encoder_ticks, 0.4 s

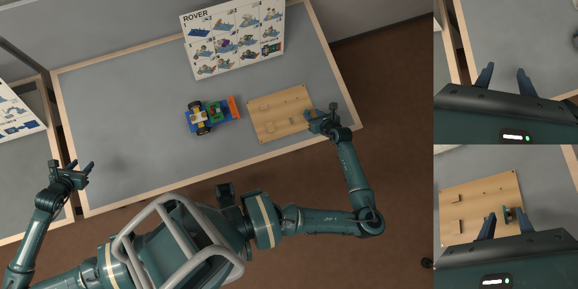R joints 98 115 -114 104 -86 36 -17, 352 -582 875, 64 1 -77, 1 -100 0, 43. L joints 98 98 -98 133 -100 53 14, 401 331 973, 56 -25 -79, -41 -91 0, 50. Torso joints 365. Base. Camera 156 -105 2008, 16 -5 -99, -29 -96 0
3158,3357,756,3229,1074,2455,1851,43,3162,3164,932,3562,915,2655,2202,50,365,0,0,2048

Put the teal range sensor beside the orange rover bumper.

3155,3322,700,3196,1091,2395,1829,43,3162,3164,932,3562,915,2655,2202,50,365,0,0,2048
